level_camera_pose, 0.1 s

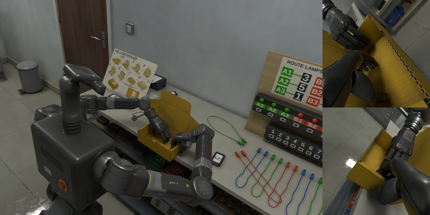R 148 922 1015, -9 99 8, -77 -12 63, 19, tips 16 33 123, 20 67 125, 4 67 125, -12 66 121, -27 65 109. L 53 938 1126, 14 98 12, -74 2 67, 71, tips 14 -3 124, 21 -89 125, 4 -89 125, -13 -90 122, -27 -90 109. Base. Camera 1805, 4 54 84, 100 -7 0
R537731504491599508423488563019t500500500i500500500m500500500r500500500l500500500 L513734531514598512426502567071t500500500i500500500m500500500r500500500l500500500 B500500500

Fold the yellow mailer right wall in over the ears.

R538731503483598511420480557003t501518493i500484494m500490496r500498499l500501500 L513737532514598510426504567069t501497501l500499500
